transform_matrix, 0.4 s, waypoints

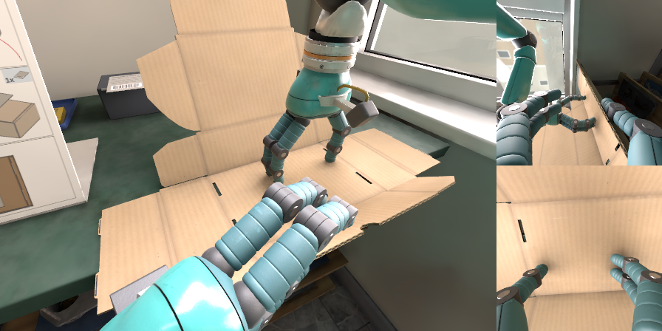R 393 -247 819, 2 1 -100, 3 100 1, 93, tips 0 -56 146, 12 54 147, -12 55 147. L 252 -130 874, 25 -95 -20, -1 20 -98, 58, tips 0 41 146, 12 -34 147, -12 -34 146. Base. Head -27 38. Camera 183 -38 1033, 70 -36 -61, -45 -89 0
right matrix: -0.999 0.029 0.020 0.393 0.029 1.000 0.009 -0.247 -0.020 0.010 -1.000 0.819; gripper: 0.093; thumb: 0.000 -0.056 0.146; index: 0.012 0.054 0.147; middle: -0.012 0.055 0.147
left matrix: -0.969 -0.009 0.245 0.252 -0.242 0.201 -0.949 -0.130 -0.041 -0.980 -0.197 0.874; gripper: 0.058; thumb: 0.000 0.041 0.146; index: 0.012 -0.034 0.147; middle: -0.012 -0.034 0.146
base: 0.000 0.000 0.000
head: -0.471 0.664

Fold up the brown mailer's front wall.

right matrix: -0.999 0.029 0.019 0.392 0.029 1.000 0.008 -0.249 -0.019 0.009 -1.000 0.807; gripper: 0.091; thumb: 0.000 -0.054 0.146; middle: -0.012 0.055 0.146
left matrix: -0.984 -0.001 0.176 0.300 -0.167 0.312 -0.935 -0.135 -0.054 -0.950 -0.307 0.895; gripper: 0.048; thumb: 0.000 0.030 0.145; middle: -0.012 -0.034 0.147
